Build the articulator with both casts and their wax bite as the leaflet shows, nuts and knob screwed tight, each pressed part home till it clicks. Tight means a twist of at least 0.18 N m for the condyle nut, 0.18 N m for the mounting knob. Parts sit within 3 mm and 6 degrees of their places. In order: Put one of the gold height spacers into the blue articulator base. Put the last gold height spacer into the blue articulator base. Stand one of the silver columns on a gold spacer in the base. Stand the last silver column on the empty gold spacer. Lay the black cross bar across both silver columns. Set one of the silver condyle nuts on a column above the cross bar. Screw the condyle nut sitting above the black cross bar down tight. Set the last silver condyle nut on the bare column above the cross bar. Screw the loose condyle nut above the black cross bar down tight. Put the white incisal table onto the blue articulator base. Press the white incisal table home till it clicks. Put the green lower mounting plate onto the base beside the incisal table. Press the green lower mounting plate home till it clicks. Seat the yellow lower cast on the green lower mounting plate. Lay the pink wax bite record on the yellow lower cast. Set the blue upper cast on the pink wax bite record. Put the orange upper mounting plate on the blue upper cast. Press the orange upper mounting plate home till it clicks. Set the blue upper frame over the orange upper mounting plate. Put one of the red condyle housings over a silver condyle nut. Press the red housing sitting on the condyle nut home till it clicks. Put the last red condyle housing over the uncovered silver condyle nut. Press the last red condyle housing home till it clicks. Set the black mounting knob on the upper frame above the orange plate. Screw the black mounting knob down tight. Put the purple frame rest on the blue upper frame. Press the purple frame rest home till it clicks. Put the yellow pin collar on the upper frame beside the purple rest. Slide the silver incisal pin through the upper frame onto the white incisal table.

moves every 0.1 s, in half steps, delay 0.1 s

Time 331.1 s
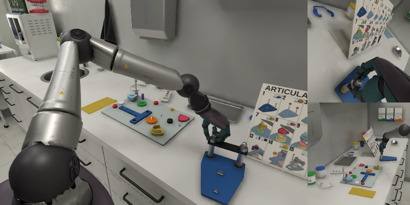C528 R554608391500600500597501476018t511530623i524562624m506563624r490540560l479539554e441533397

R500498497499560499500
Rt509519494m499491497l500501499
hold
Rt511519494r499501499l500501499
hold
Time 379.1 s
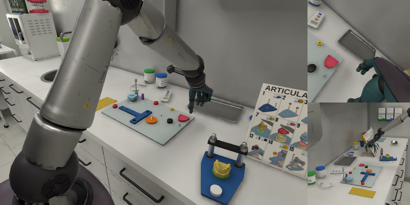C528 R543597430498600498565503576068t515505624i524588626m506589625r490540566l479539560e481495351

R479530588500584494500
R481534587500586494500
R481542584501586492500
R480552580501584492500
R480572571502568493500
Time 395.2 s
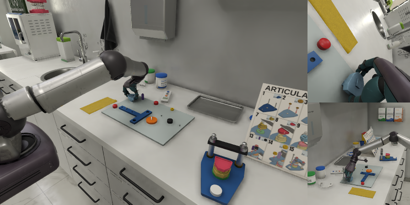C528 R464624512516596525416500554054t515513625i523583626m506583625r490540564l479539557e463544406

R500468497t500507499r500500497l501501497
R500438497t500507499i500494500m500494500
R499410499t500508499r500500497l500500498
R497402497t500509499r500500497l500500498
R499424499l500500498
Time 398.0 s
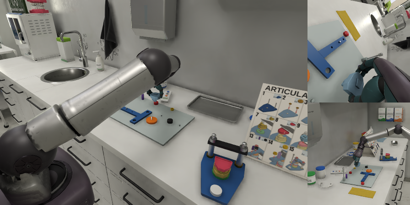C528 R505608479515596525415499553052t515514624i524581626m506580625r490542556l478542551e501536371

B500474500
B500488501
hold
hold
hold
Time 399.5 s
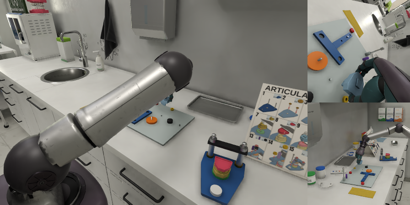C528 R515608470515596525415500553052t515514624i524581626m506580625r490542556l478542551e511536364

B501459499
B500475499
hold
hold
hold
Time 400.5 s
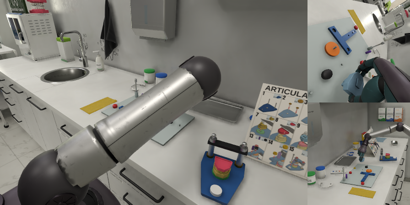C528 R527608461515596525415499553052t515514624i524581626m506580625r490542556l478542551e524536353

R513504491500520500500
R526514484499538501500
R537524478499556501500
R538534477500562500500
R535542479501566499500
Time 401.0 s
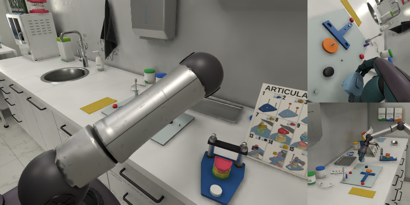C528 R531611459519596521427500569052t515514624i524581626m506580625r490542556l478542551e524533351

R528548483500564497500
R518536490501546499500
R507520493501528499500
hold
hold
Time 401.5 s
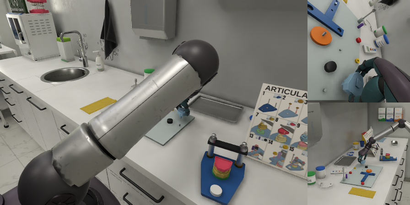C528 R535618457526596514454500589052t515514624i524581626m506580625r490542556l478542551e520526350

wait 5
R499498499
hold
hold
R499512501500496500500
R501526504501494499500
R501532504
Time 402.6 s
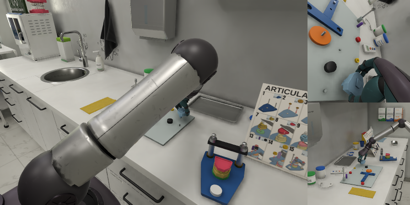C528 R535619457526596514454500589052t515514624i524581626m506580625r490542556l478542551e520527351

R501528501
R500518500
R499512499
hold
hold
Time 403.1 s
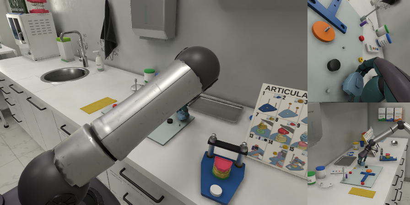C528 R535624457526595515452499588052t515514624i524581626m506580625r490542556l478542551e522530352

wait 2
Rt500504500i500498500m500497500
Rt500501500i500500501m500500501
Rt500498500i500502500m500502500
Rt500496500i500504500m500504500
Rt500491500i500509499m500509499r500499502l500499501
Ri500507500m500507500r501497503l500500503
Rt500495500r500498506l500499504
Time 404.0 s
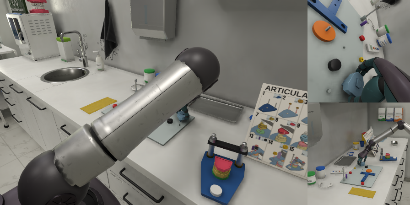C528 R535624457526595515452499588065t515507624i524588626m506587625r490542557l478541552e522530352

Rr500499504l501497504
R500480497r500500503l501498505
R500448497r500500502
R500432497503514506500t500503500i500498500m500498500r500500504l500500503
R499440499506538513500
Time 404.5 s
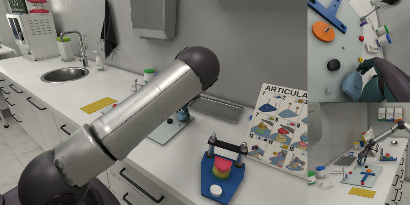C528 R535621457526595515452499588071t515504624i524590626m506589626r490540563l479539558e521527351

R500462500509562519500t500502500
R500478500510576523500t500503500i500501499m500498499
R501484499510582523500t500508500i500499500m500496499r500501498l501501498
R503486497509584522500t500502500i500501500m500499500r500501500l501500500
R503488497506586522500t500498500i500499500m500501501r500500501
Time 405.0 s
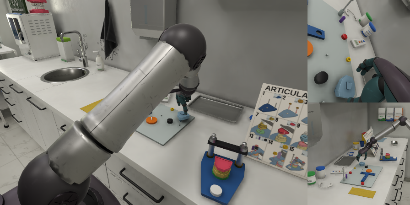C528 R535615457520597511487492599063t515509624i524588625m506586625r490540565l478539559e512518353

R503488497505586520500
R503486497505588520500t500497500
R504484499503588519500
R504482499502588517500
R503482500499588514500
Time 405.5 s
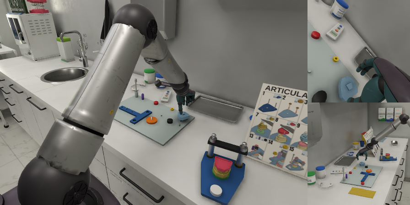C528 R535614457508600505549492587065t515507624i524587625m506587626r490540566l479539560e478511372

R501488499498584513500
R500500500497578511500
R500506500495562510500
R499508499497540505500
hold
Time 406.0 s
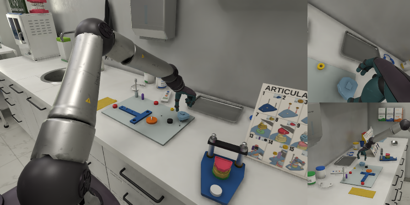C528 R535613457500600501586499551065t515507624i524587625m506587626r490540566l479539560e457521384

hold
hold
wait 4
R502500496
hold
hold
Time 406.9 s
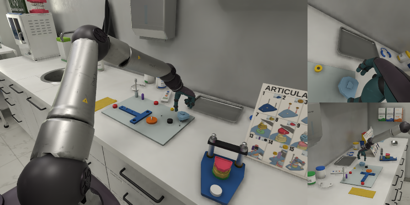C528 R535614457500600500589500546065t515507624i524587625m506587626r490540566l479539560e456522385

R501530499
R503560500
R503568500
R501554499t500506500i500494500m500494500
R499530499500500500500t500502500i500499500m500499499
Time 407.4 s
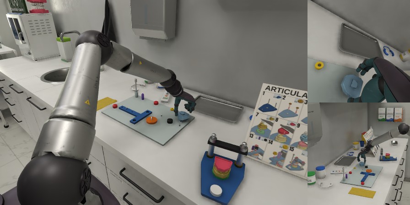C528 R536622457500600500589500546065t515507624i524587625m506587626r490540566l479539560e457526387

Rt500506500i500497500m500497499r500500499l500500499
Rt500504500i500495500m500495500r500501500l500500501
Rt500504500i500495500m500495500r500501500l500500501
Rt500504500i500495500m500495500r500500501l500500501
Rt500499500i500495500m500501500
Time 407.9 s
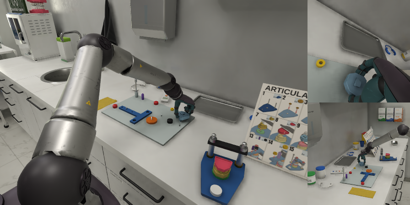C528 R536624457500600500589500546052t515513625i524580626m506581625r490541566l479539560e457528389

Rt500503500i500499500m500498500r500500499l500500499
Rt500508499i500498499m500496499r500500497l500500497
Rt500509499l501500497
R500492497t500509499i500496500m500494499r500500497
R500460497r500500497l501501497
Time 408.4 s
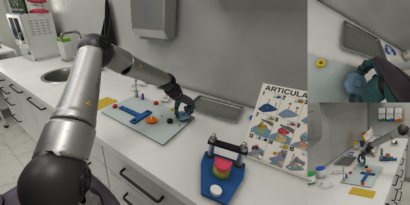C528 R536624457500600500589500546049t515515624i524578625m506580625r490540563l479539557e457528389

R502420493r500500497
R505376479500496500500r500500497l500500498
R509350459500488500500r500500497l500500498
R516356437500466500500
R520378420500444500500t500509499r500501497l500501498
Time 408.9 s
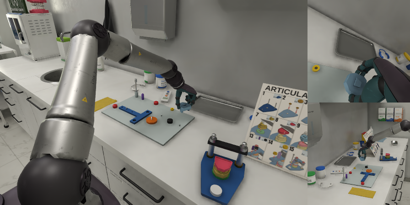C528 R537604453500600500586500551049t515514624i524577626m506580625r490540559l479540554e458514379

R522404408500424500500
R526420399500416500500e622398343
R524430395500412500500r499501499l500501499e622422343
R524440392501412499500e609448352
R526450388503410500500e597468365
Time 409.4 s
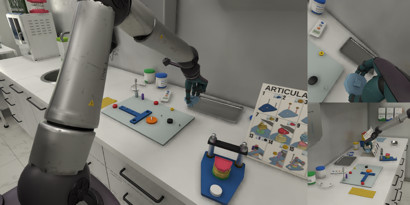C528 R542589434500600499549501587049t515515624i524577626m506580625r490542557l478541552e479495351

R528460384503410500500r500501499l500501499e586484383
R529468380503410500500e576496402
R530478377503410500500e571506420
R531488376503408503500e567516437
R530496374503408503500
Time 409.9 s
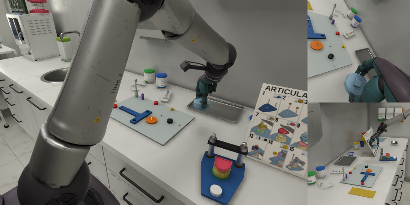C528 R547583412502600499491501600049t515515624i524577626m506580625r490542556l478542551e493493332

R530506374501408504500
R530512374500410503500
R531524376500410503500
R530534377500410503500
R528550381500412503500
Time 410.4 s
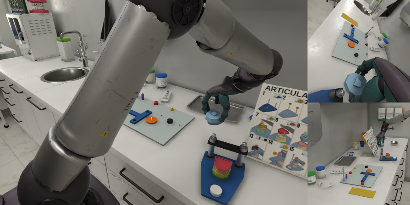C528 R553586388501600501436500577049t515515624i524577626m506580625r490542556l478542551e506499325

R526564388499416501500
R522588405499438501500
R517604423499462501500
R510588448
hold
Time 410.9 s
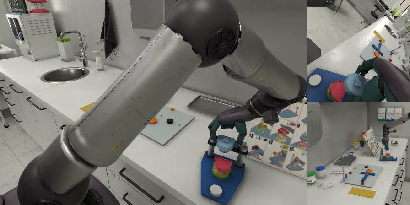C528 R558601371500600501412500547049t515515624i524577626m506580625r490542556l478542551e517508323

hold
R497506497
hold
hold
hold
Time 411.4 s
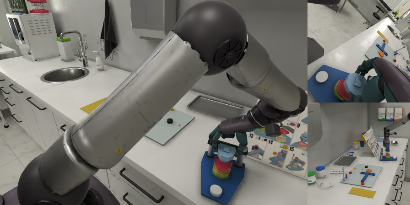C528 R558604370500600500411500546049t515515624i524577626m506580625r490542556l478542551e518509322

R499498499
R497498500
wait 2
R496516501497500503500
R496534501496500504500
R497542500
R497536500
R499520499499492501500
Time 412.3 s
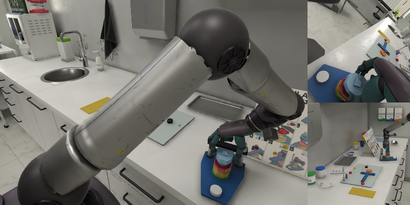C528 R558609370498600498411499546049t515515624i524577626m506580625r490542556l478542551e520512324

R497510500499486501500
R499502499500486500500
hold
hold
Rt501509499i499496499r500501500
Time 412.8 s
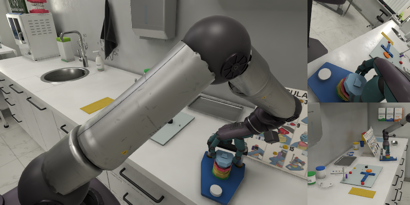C528 R558611370498600498409499540049t515515624i524577626m506580625r490542556l478542551e521514325

hold
hold
Rt500504500i500498500m500497500
Rt499500500i501500500m500501500r500499500
Rt500498500i500502500m500502500
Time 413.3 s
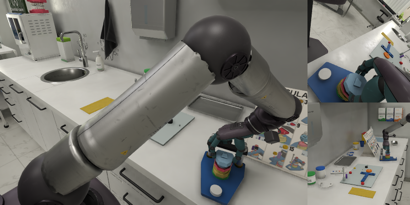C528 R558611370498600498408499540050t516514624i524578625m506580626r490543556l478542551e521514325

Rt500496500i500504500m500504500
Rt500493500i500510500m500508500r500499502l500499501
Ri500508500m500505500r500497503l501497503
Rr500499506l501497504
Rt500499500i500501500r500499504l501499505
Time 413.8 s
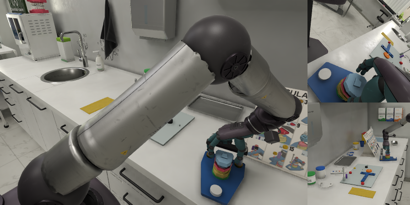C528 R558611370498600498409499540065t515507625i524587625m506587626r490540559l478539554e521514325

R496482501r500500503l500500504
R496452504r500500502l501499503
R477430526500510500500t500498500i500502500m500502500r500500502l500499502
R450426564500528500500r500500502l500500502
R421442600500546500500r500500502
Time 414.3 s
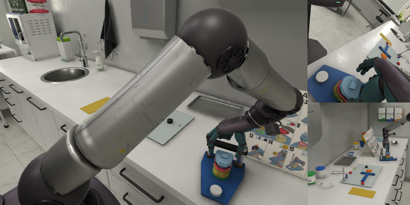C528 R555603373498600498410499544068t515505625i524589625m506589625r490540564l478539558e517509324

R404462626501560499500r500500502e429440526
R394480637501566499500
R392492640501568499500
R390502641501568499500
R390508641501568499500
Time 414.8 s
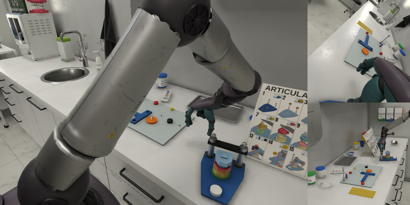C528 R536599399498600499436500577069t515505625i524589625m506589625r490540566l478539559e504499330

R390514641501568499500
R390520641501568499500
R392524640503568497500
R392530640503570497500
R393536638503570497500
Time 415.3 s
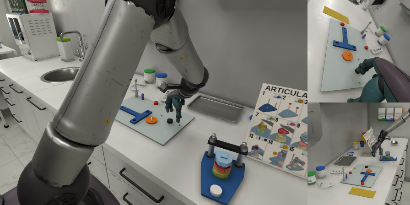C528 R517602423499600499471500596069t515505625i524589625m506589625r490540566l478539559e495496337

R395546637504570499500
R401554629504564499500
R411562614504556499500
R433554587503542497500
R459536553
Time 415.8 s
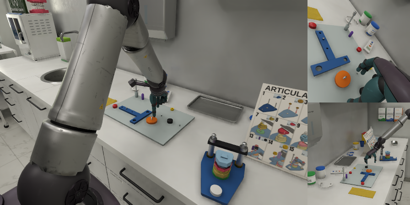C528 R497613450499600501516499599069t515505625i524589625m506589625r490540566l478539559e475500362

hold
hold
hold
hold
hold
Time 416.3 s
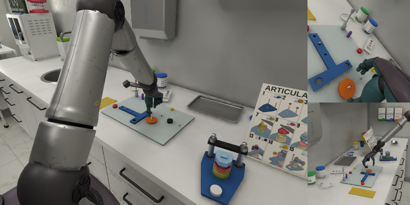C528 R495615453500600501522499598069t515505625i524589625m506589625r490540566l478539559e470502365

R500520497
R502542496
R502560496
R503564497
R500556497
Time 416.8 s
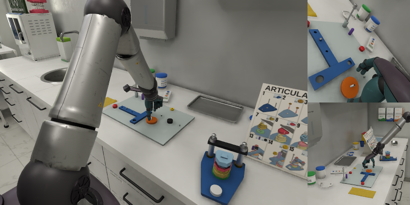C528 R495623453500600501521499598069t515505625i524589625m506589625r490540566l478539559e475506368

R500542497
R500526497
R500514497t500505500i500494500m500494500
Rt500501500i500499500m500499500
Rt500506500i500497500m500497499r500500499l501500499
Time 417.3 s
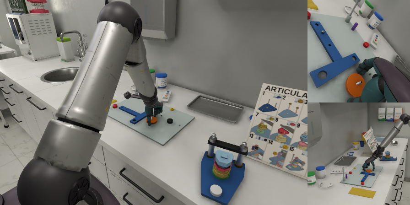C528 R495629453500600501521499598065t515507625i524586625m506586625r490540566l478539559e480509370

Rt500508500i500497500m500497499r500500497l501500497
hold
Rt500508500i500497500m500497500r500500497l501500497
Rt500507500i500497500m500497500r500500497l500500498
Rt500507499i500496500m500497500r500500497l500500498
Rm500497500r500500497l500500498
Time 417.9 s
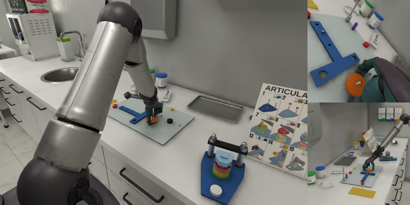C528 R495629453500600501521499598055t515512625i524582625m506582625r490540561l479539555e479509370

Rt500507499i500496500m500496500r500501498l500501498
R501494499501500501500t500507500
R504468496497504511500m500496500l500501499
R509434495491506526500t500508500m500496500r499501499l500501499
R516402488485512546500
R525384480478516562500r499501499
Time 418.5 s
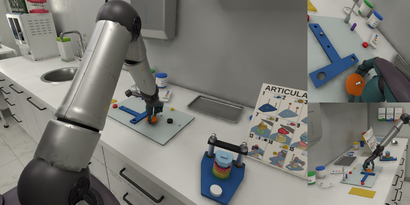C528 R495624453493600499523503597052t515513625i524580626m506581625r490541558l478541553e477506368

R537380467473518572500
R548384452470518578500
R560398435466518579500
R568414423464516577500e573528491
R574438415463514576500e582542499
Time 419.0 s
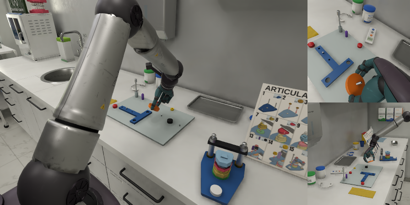C528 R501602445447584485526532591052t515513625i524580626m506581626r490542558l478541552e484505363

R571458415466512570500
R553478434474508552500
R532490458
hold
hold
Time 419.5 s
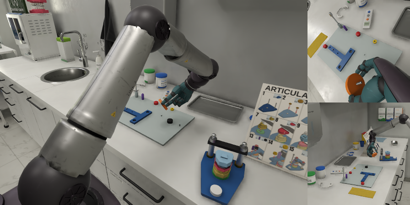C528 R511595433421556477516555582052t515513625i524580626m506581626r490542558l478541552e495511363

R500498497499500501500
Rt502507500i499496500m500495499r500501500
hold
R502496493501500499500
R516486475505498490500
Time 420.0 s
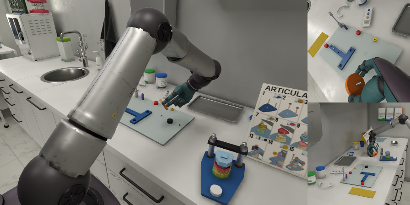C528 R511594432420555477515557581052t516513625i524580626m506581625r490542558l478541552e496512363

R531476451512496481500t500508499
R556472418520494469500
R571474391526490458500
R584482374528488451500
R588490365528486448500
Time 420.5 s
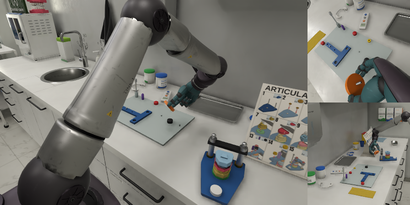C528 R520591420431569481521545587052t516513625i524580626m506581625r490542558l478541552e493502352

R591498362527484446500
R590504361526484445500e482456422
R589510362526482445500t499508499
R589514362523482445500
R587522363523480445500
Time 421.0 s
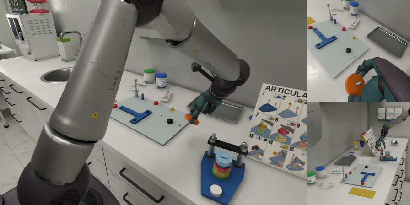C528 R539592395461592490523519595052t515513625i524580626m506581625r490542558l478541552e490493336

R586528365520482444500
R576534375517482447500
R564536395513484454500
R544528429509488468500
R523516460
